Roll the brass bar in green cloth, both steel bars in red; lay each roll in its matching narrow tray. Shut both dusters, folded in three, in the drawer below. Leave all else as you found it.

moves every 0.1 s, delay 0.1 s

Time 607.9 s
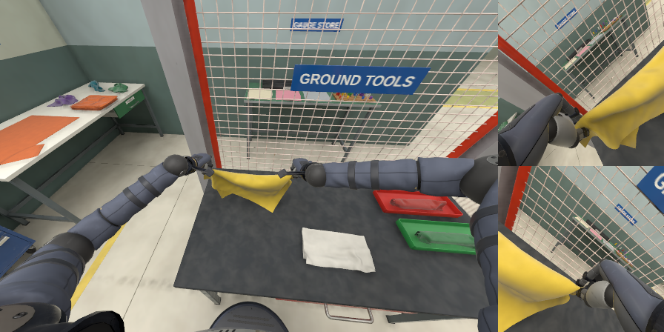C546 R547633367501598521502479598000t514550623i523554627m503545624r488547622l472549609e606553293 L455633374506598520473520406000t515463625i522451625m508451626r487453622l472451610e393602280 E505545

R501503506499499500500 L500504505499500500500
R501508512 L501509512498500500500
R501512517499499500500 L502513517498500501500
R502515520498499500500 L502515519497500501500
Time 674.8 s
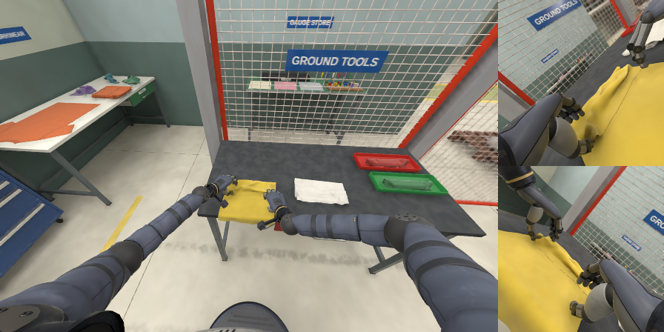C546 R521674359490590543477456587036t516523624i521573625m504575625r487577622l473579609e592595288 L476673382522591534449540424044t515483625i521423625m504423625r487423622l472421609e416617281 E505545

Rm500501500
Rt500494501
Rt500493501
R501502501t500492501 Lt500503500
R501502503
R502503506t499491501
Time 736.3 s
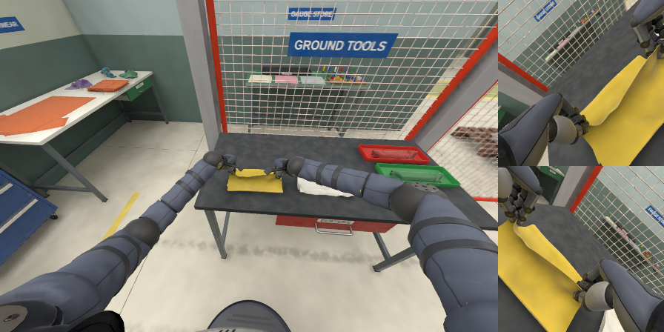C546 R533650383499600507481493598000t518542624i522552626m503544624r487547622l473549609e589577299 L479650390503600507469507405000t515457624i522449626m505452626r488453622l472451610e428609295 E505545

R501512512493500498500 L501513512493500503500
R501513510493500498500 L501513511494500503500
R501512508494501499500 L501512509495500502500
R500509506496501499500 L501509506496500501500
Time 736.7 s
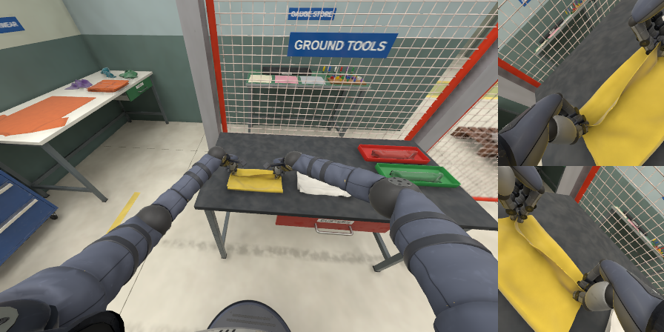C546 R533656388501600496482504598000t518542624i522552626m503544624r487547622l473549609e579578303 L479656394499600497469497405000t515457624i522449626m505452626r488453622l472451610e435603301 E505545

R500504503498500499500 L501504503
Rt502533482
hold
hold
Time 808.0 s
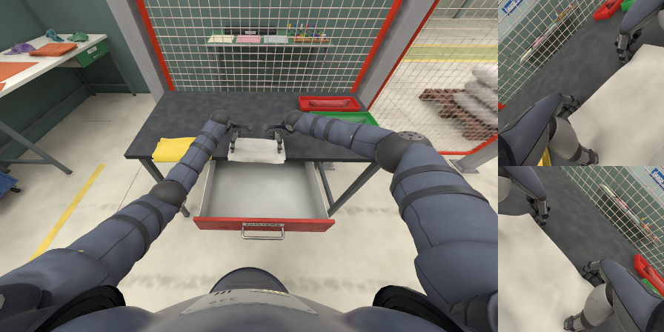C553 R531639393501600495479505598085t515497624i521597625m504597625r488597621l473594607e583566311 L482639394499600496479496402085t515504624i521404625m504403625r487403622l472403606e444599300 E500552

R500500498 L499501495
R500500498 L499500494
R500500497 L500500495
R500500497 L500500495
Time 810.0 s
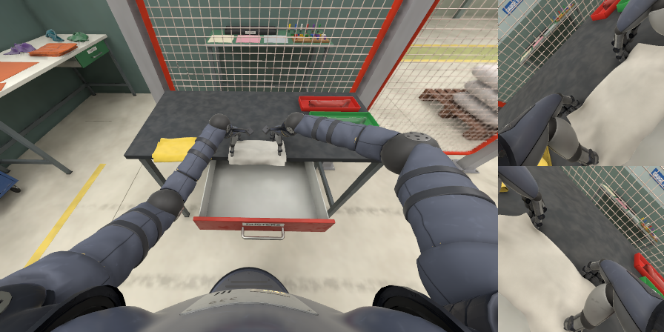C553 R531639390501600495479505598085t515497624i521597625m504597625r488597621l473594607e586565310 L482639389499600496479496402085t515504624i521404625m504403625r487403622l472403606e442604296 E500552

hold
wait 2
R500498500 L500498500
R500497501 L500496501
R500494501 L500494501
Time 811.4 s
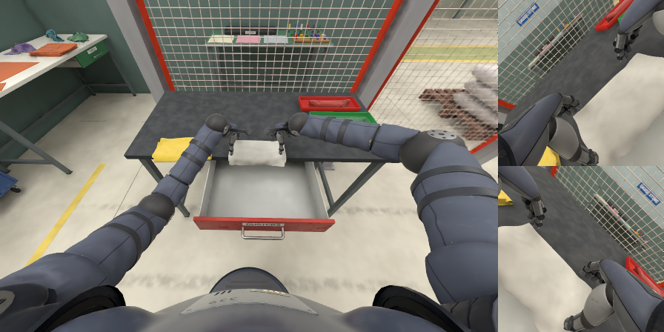C553 R531632386499600503479497598085t515497624i521597625m504597625r488597621l473594607e593562307 L482632385500600504479504402085t515504624i521404625m504403625r487403622l472403606e435606294 E500552

hold
hold
R500500490504500500500t500506500i500496500m500496500r500495500l500495502 L499499491504500499500t500495500i500504500m500504500r500503500e487506492
R500501479509499501500t500514500i500488500m500488500r500487500l500488502 L499500481509501498500t500488500i500512500m500512500r500511500l500507503e475513483
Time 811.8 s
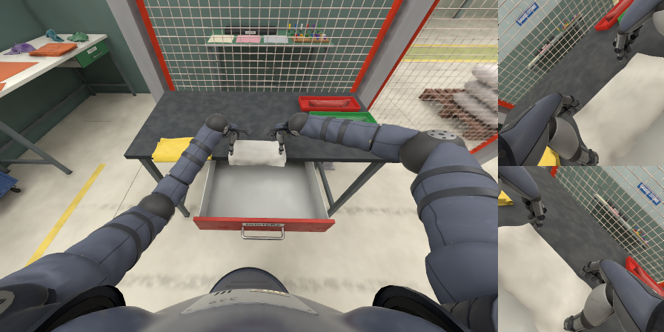C553 R531632386499600504479496598085t515497624i521597625m504597625r488597621l473594607e593562307 L482632385501600504479504402085t515504624i521404625m504403625r487403622l472403606e435606294 E500552

R501501472512499503500t500514500i500488500m500488500 L499501474512501497500t500488500i500512500m500512500e474519473
R501501471514499504500t500512500i500488500m500488500r500488500l500496500 L500501472514501496500t500489500i500512500m500512500r500511500l501508503
R501503474515499503500t500505500i500495500m500495500r500495500l499498500 L500503476515501496500t500496500i500502500m500501500r500507500l501509501
R501505479515499503500t500504500i500495500m500495500r500496500 L499505481515501497500t500485499i500507500m500504500r500506500l500509500
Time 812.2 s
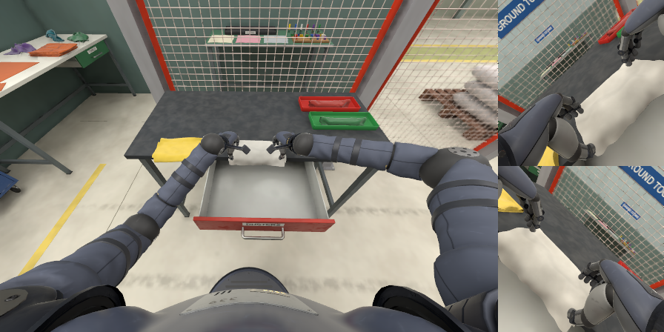C553 R531633374495596526478473594055t515512624i521582625m504582625r488582621l473584609e605569298 L482632374506596527478527406057t515490624i521418625m504417625r488416622l473412610e423616280 E500552

R500506482515499504500t501503500i500498500m500499500l500498500 L499507484514501497500t500497500i500503500m500504500l500503500
R500509483514500504500t501513499i500493499m500496499 L499508485514501496500t500498500i500502500m500502500l500502500
R501511485514500504500t500503500i500498500m500499500e506525481 L499510486515500496500t501488498i500508499m500506499
R501512488515499503500t500498500i500501500m500499500e504524482 L499511489515500496500t500501500i500499500m500501500
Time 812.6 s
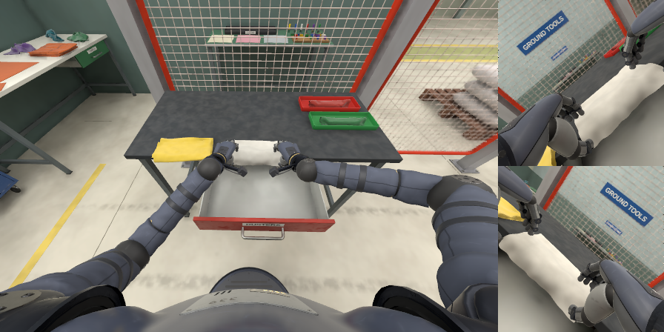C553 R531635367489589544480455587044t515519624i521577625m504580625r488580621l473582609e609578290 L482635368511589545479546414050t515485624i521421625m504419625r488420622l473417610e420621268 E500552

R500512492515499503500e501524483 L500512493515501496500i500499500
R501513496515499504500i500502500e498524484 L500512496515501496500t499508501
R501514498515499504500e495524486 L499513498515501496500
R501514499515499503500e493523488 L499513498515501497500
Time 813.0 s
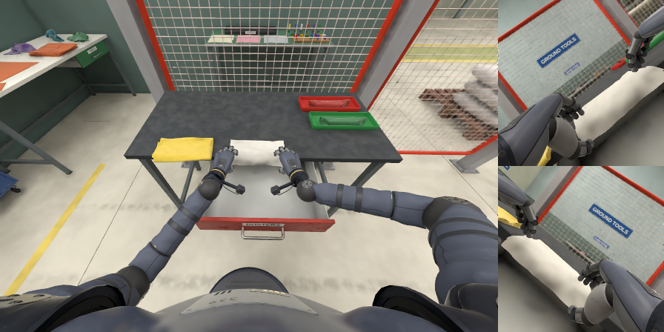C553 R531640365483574565482433572050t515515624i521580625m504580625r488580621l473582609e610590281 L482640366518573566482568429049t515485624i521421625m504421625r488420622l473418610e426628250 E500552

R500512499513499503500e492518492 L500511499512501497500
R500509499509499502500e493512495 L500510499508501498500
R500505500505500501500 L500506500505500499500
L500502500
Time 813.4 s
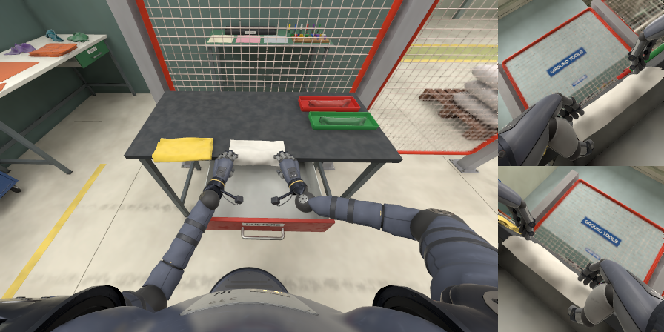C553 R531644365480563575484423561050t515515624i521580625m504580625r488580621l473582609e607596278 L482644366520563575483578439050t515485625i521421625m504421625r488420622l473418610e438631241 E500552

R500499500500500500500
R500499500
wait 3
L500499500
hold
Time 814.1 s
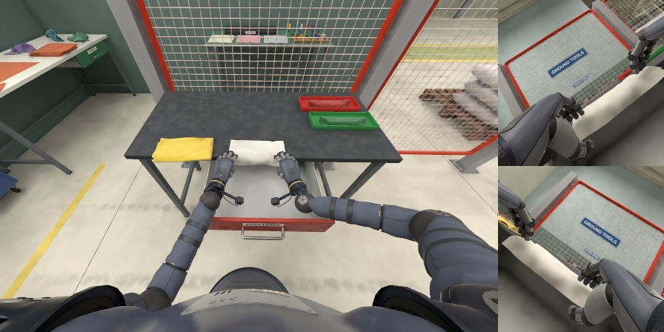C553 R531644365480563575484423561050t515515624i521580625m504580625r488580621l473582609e607596278 L482644366520563575483578439050t515485625i521421625m504421625r488420622l473418610e439631241 E500552

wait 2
R500501501t500494500i500506500m500506500r500506500l500504500 L500500501t500506500i500494500m500494500r500495500l500494500
R500501502 L500501502
R500501504 L500502504
R500502506l500503500 L500502506
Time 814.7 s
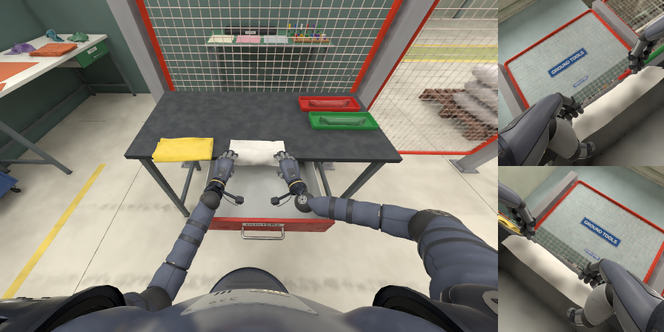C553 R531644366480563575484423561060t515510624i521585625m504585625r488585621l473586609e607596279 L482644367520563575483578440059t515490625i521416625m504416625r488415622l473413610e439631242 E500552

R500502508 L500501508
R500501510 L500501509
R500500512 L500501510
R500500512 L500501511
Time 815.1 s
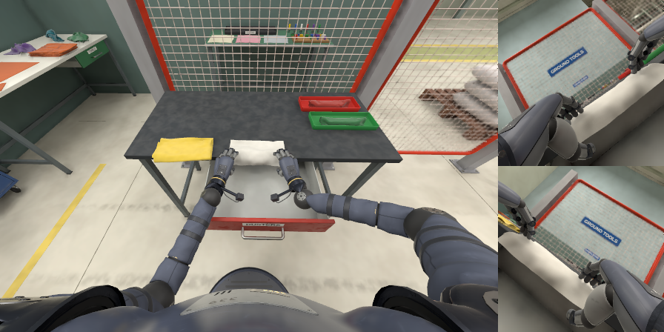C553 R531645371480563575484423561062t515509624i521585625m504585625r488586621l473588609e605597281 L482644371520563575484578440061t515491625i521415625m504415625r488415622l473412610e440631246 E500552

R500500513 L500500512
R500499514 L500499513
R499498512 L500499511
R500497509 L500496508
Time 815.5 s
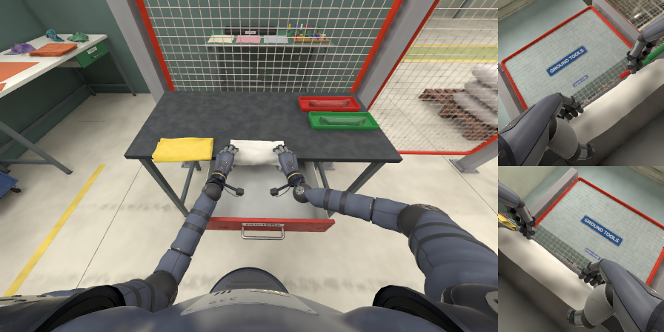C553 R531645376480563575484423561062t515509624i521585625m504585625r488586621l473588609e602597283 L482644377520563575484578440061t515491625i521415625m504415625r488415622l473412610e441630251 E500552

R500494505 L500493505
R500490503 L500490503
R500489501e504493503 L500490502
R500490500 L500490501
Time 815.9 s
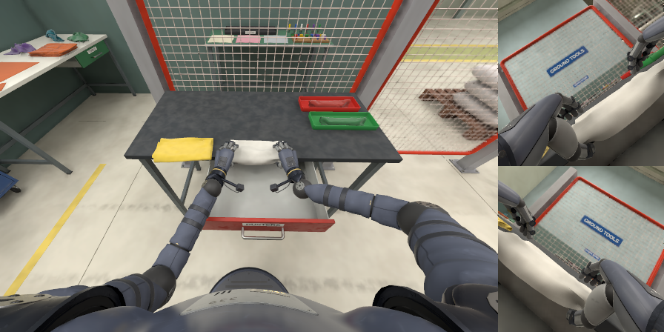C553 R531642378480564575484423561062t515508624i521585625m504585625r488586621l473588609e602596284 L482641378520563575484578439061t515491625i521415625m504415625r488415622l473412610e439629253 E500552

R500491501 L500490500
R500490501 L500490500
R500489500t500501501 L500490500
R500490500 L500490500
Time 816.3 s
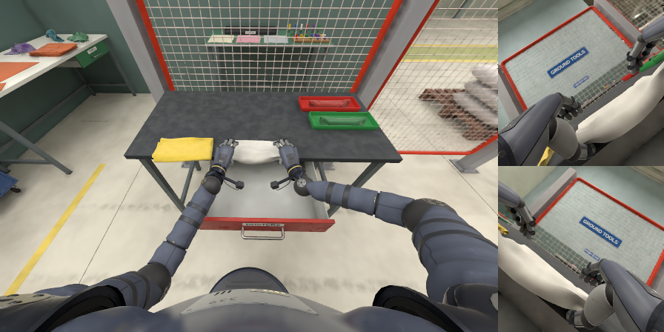C553 R531637378480564575484423561063t515507624i521585625m504585625r488586621l473588609e604594284 L482637378520563575483578440061t515491625i521415625m504415625r488415622l473412610e436629255 E500552

R500492500 L500492500e489498504
R500494500 L500494500e491498504
Rt499502500 L499497500e496499502
R500499500 Le499500500
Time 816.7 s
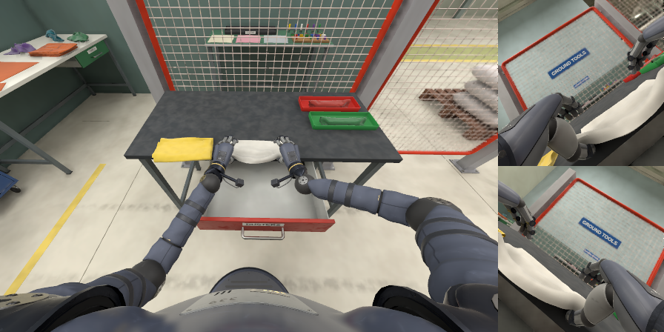C553 R531634378480564575484423561063t515507625i521585625m504585625r488586621l473588609e605592284 L482634378520563575484578439061t515491625i521415625m504415625r488415622l473412610e432628256 E500552

hold
Rt499502499
hold
hold
R500500499501500500500t500501500 L500500498501500500500
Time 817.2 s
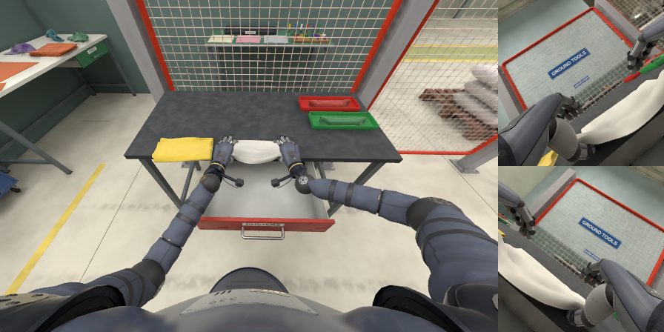C553 R531634378480563575484423561061t515509624i521585625m504585625r488586621l473588609e606592284 L482634378520563575483578439061t515491625i521415625m504415625r488415622l473412610e432628257 E500552

R500499497503500501500 L500500497502500499500
R500499495504500501500 L500499496503500499500
R500500494504500501500t500499500 L500500495504500499500
R500500494504500501500 L500500494505500499500
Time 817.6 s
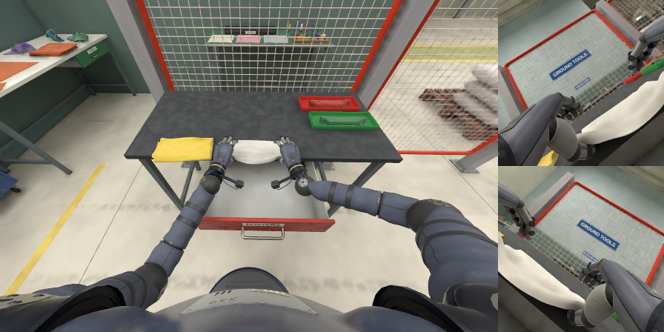C553 R531633377480560577484420558061t515510624i521585625m504585625r488586621l473588609e606593283 L482633377521560577484580442061t515491625i521415625m504415625r488415622l473412610e436629253 E500552

R501501494504500501500 L499501494505500499500
R501500494504500501500 L499500495504500499500
R500501494504500501500 L499501495503500499500
R500502494504500501500 L499501495504500499500
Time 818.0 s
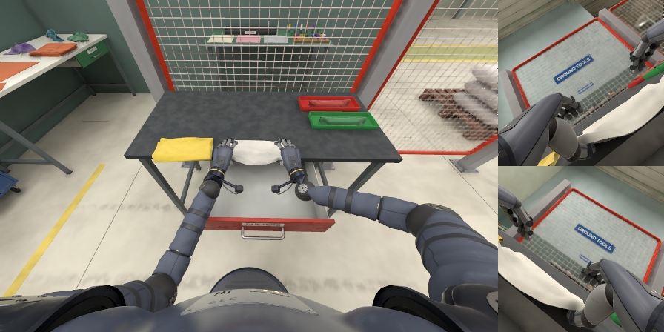C553 R531633374479555581485417554062t515509624i521585625m504585625r488586621l473588609e606595281 L482633375522555581485584447061t515491625i521415625m504415625r488415622l473412610e441630249 E500552

R500502494504500501500 L500502495504500499500
R500502495504500501500 L501502496503500499500
R500502495503500501500 L500503495503500499500
R500502496502500501500 L499502496503500499500e508500494
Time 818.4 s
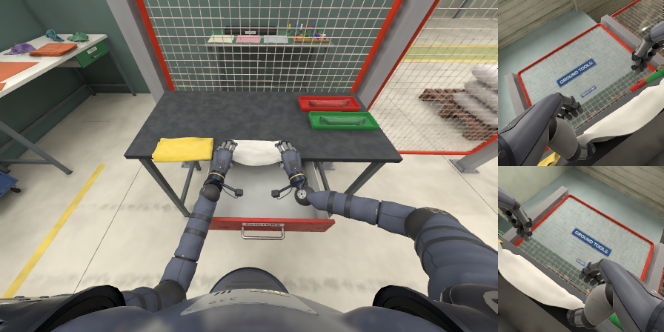C553 R531634372478550584487413548062t515509624i521585625m504585625r488586621l473588609e605597280 L482634373523550584486587452061t515491625i521415625m504415625r488415622l473412610e448631245 E500552

R501502497502500501500 L499501497502500499500e504500497
R500501498 Le502500498
hold
hold
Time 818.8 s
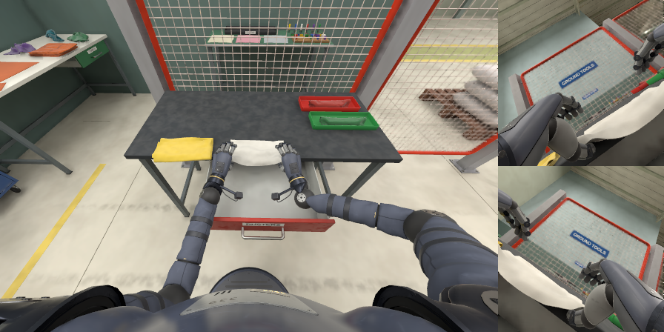C553 R531635371478547585488412546062t515509624i521585625m504585625r488586621l473588609e605598279 L481634372523547585488588455061t515491625i521415625m504415625r488415622l473412610e451631243 E500552

hold
R500501500 L500502500501500500500e501500500
R500502500501500500500 L501504500e502500500
L501505500501500500500e504500500
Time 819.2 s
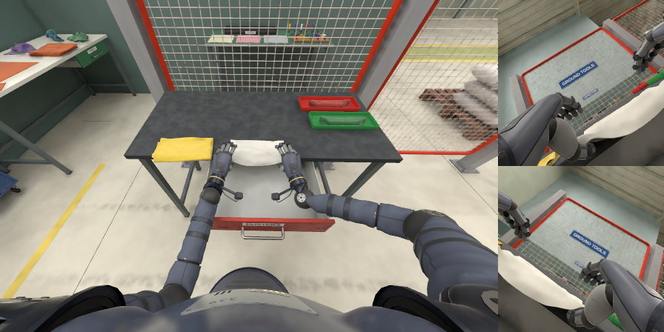C553 R531635371478547585488412545062t515509624i521585625m504585625r488586621l473588609e605598279 L482635372523546585488589455061t515491625i521415625m504415625r488415622l473412610e451631243 E500552

R501501500501500500500 L502504500e504499500
R503501500 L503503500e503499501
R504501501 L505502501e503499502
R506501502 L506502503e504499504
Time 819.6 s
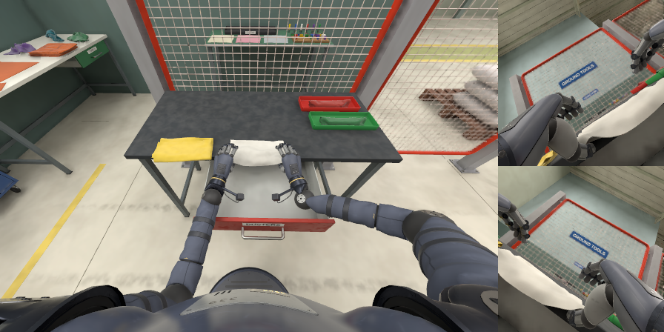C553 R532636371478546586488411545062t515509624i521585625m504585625r488586621l473588609e605598279 L483637372523546586488589456061t515491625i521415625m504415625r488415622l473412610e453631243 E500552

R507500503 L507501504e504499505
R505500503 L505501504e502500504
R503500503 L503500503e500500504
R500500503 L500500503e498500504
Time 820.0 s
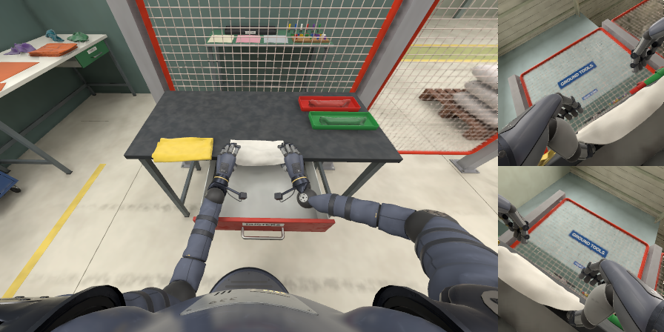C553 R534636372478546586488411545062t515509624i521585625m504585625r488586621l473588609e606597279 L485637374523546586488589456061t515491625i521415625m504415625r488415622l473412610e454630245 E500552

R498499503 L498500503e496500504
R496499502 L497500503e495500504
R496500502 L495500503e494500503
R495500502 L493500503e492500503
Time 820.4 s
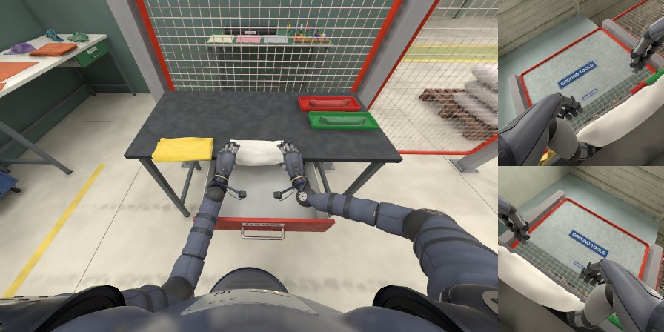C553 R533636373478546586488411545062t515509624i521585625m504585625r488586621l473588609e605598280 L484637375523546586488589456061t515491625i521415625m504415625r488415622l473412610e452630247 E500552

R493500502 L492499503e490500503
R493499502 L492499502e491501503
R494499502 L493500502e493501502
Le496500501
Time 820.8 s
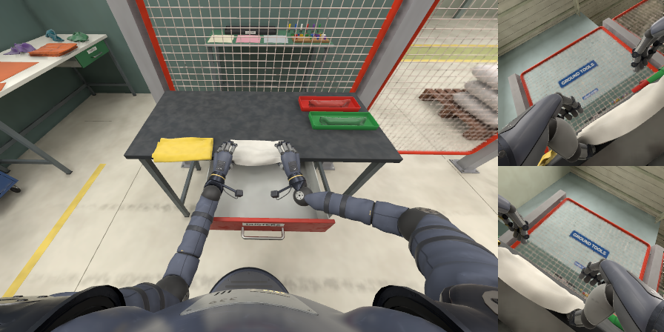C553 R531635374478546586488411545062t515509624i521585625m504585625r488586621l473588609e603598281 L481637376523546586488589456061t515491625i521415625m504415625r488415622l473412610e449630248 E500552

hold
hold
hold
L500499499
R500499499 L500498498e497500499
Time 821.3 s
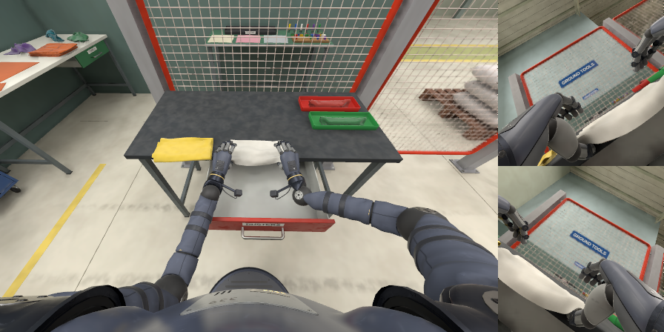C553 R531635374478546586488411545062t515509624i521585625m504585625r488586621l473588609e602599281 L480637376523546586488589456061t515491625i521415625m504415625r488415622l473412610e448630248 E500552

R500498499 L500497498e496500499
R500498499 L499496498e497501498
R500498499 L499496498e498501498
R500498499 L500497497e498500498
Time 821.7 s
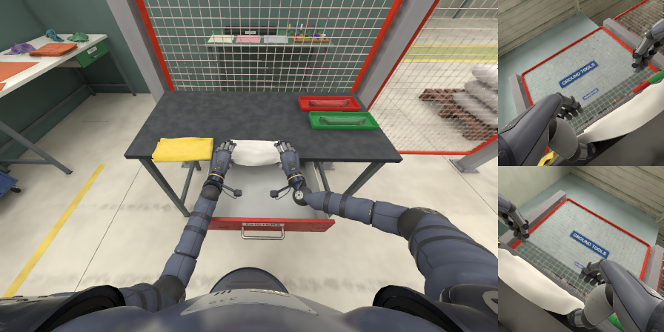C553 R531635374478546586488411545062t515509624i521585625m504585625r488586621l473588609e603598281 L480635375523546586488589456061t515491625i521415625m504415625r488415622l473412610e446631247 E500552

R500498499 L500497497e499500498
R500498499 L500497498e499501498
L500497498e499501498
L500498498e500500498
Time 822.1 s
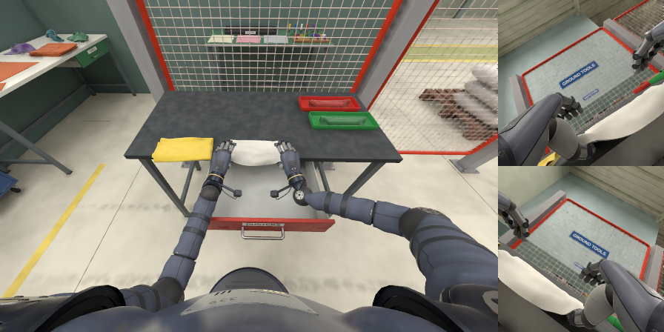C553 R531634374478546586488411545062t515509624i521585625m504585625r488586621l473588609e603598281 L480634374523546586488589456061t515491625i521415625m504415625r488415622l473412610e446631246 E500552

R499499500 L500499499e500500499
hold
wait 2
L501501500
L503503501e501500501
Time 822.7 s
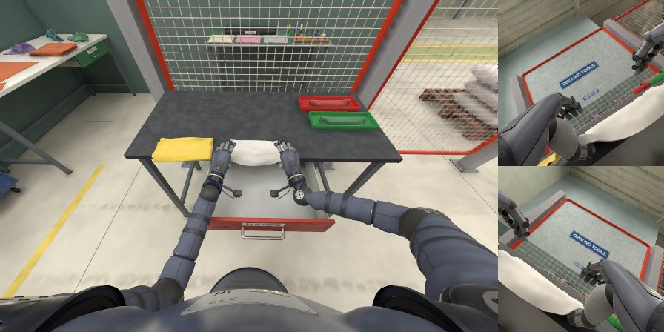C553 R530634374478546586488411545062t515509624i521585625m504585625r488586621l473588609e603598281 L480634374523546586488589456061t515491625i521415625m504415625r488415622l473412610e446631246 E500552

L503504501e501499502
L502503502e501499502
L501502502e500500503
L500501502e498500503
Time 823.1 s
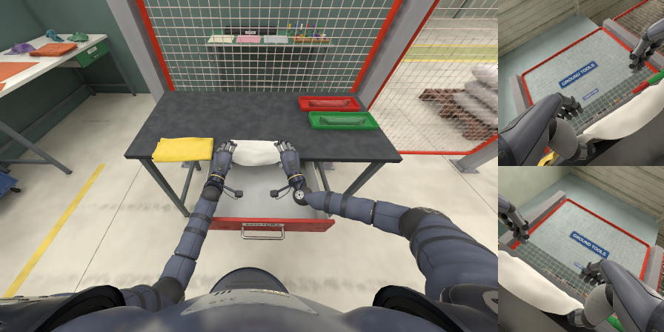C553 R530634374478546586488411545062t515509624i521585625m504585625r488586621l473588609e603598281 L481636375523546586488589456061t515491625i521415625m504415625r488415622l473412610e446631247 E500552

L498500503501500500500e496499504
L496499504e495499505
R500500500 L496500503e496500503
L498499502e498500501
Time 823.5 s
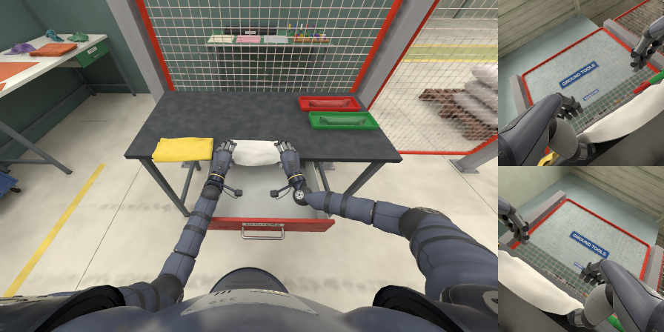C553 R530634374478546586488411545062t515509624i521585625m504585625r488586621l473588609e603598281 L480636376523545586488589457061t515491625i521415625m504415625r488415622l473412610e445631249 E500552

L499497501e499500500
R500499500 L500496500e499500500
R500498500 L500496499
L500496500
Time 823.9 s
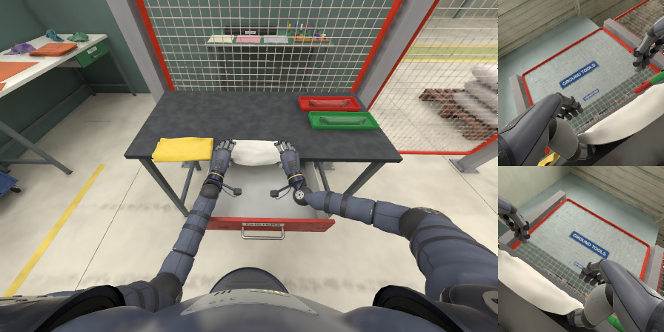C553 R530634374478546586488411545062t515509624i521585625m504585625r488586621l473588609e604598281 L480634377523545586488589456061t515491625i521415625m504415625r488415622l473412610e444630249 E500552

L500497500
hold
hold
hold
